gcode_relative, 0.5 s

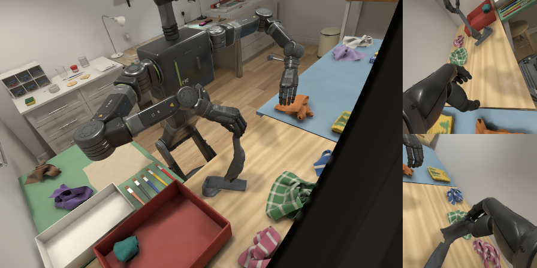R 398 -96 1071, 20 17 -97, 76 60 26, 0, tips 16 44 121, 22 59 125, 4 58 124, -13 55 122, -28 57 110. L 346 303 969, 3 -7 -100, -39 92 -8, 60, tips 15 -9 124, 21 -84 125, 4 -84 125, -13 -85 122, -28 -87 109. Base. Camera 843 -561 1619, -63 44 -64, 68 72 -17

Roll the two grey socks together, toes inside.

T1 G91 G1 X9.7 Y62.4 Z34.2 A3.6 B-5.5 C8.4 S0.0
T2 G91 G1 X0.6 Y38.9 Z0.2 A0.1 B0.1 C0.8 S60.0
